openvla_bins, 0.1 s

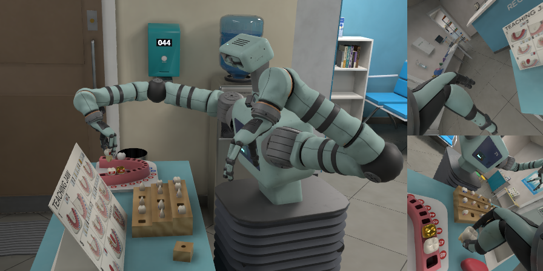R -343 57 1614, -3 95 31, 81 20 -55, 14, tips 13 20 104, 13 56 105, 6 38 52. L 85 72 980, -3 95 32, 69 -21 70, 81, tips 13 10 103, 18 -89 104, 3 -90 105. Base. Camera 736, 3 -95 -32

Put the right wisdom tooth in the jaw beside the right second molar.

121 133 137 127 156 137 0 128 128 128 128 128 128 128 128 128 128 128 128 128 128 128 255 128 128 128 128 128 128 128 128 128 128 128 128
